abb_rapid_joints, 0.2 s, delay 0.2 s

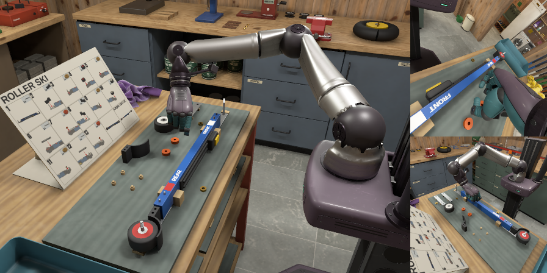R joints 54 72 79 77 -33 86 -96, 528 -51 96, 0 0 -100, -38 92 0, 14, tips 17 26 106, 17 67 107, 6 43 74, -10 40 66, -21 39 60. Torso joints 680. Base. Camera 176 784 676, 27 -79 -55, -94 -33 1
MoveAbsJ [53.9,72.2,78.9,76.9,-32.9,86.2,-96.0], vmax, fine, tool0;
g_MoveTo 13.7;
Set_thumb [16.8,26.4,106.4];
Set_index [17.3,66.9,107.4];
Set_middle [6.3,43.5,74.0];
Set_ring [-9.8,40.4,66.2];
Set_little [-21.3,39.1,59.9];
Set_torso [679.9];
Set_base [0.0,0.0,0.0];

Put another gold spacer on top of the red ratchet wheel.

MoveAbsJ [58.9,74.3,75.6,64.3,-33.3,92.4,-103.1], vmax, fine, tool0;
g_MoveTo 14.1;
Set_thumb [16.9,26.0,106.7];
Set_index [16.7,67.3,107.5];
Set_middle [6.2,43.6,73.7];
Set_ring [-9.8,40.6,65.5];
Set_little [-20.7,39.5,59.3];
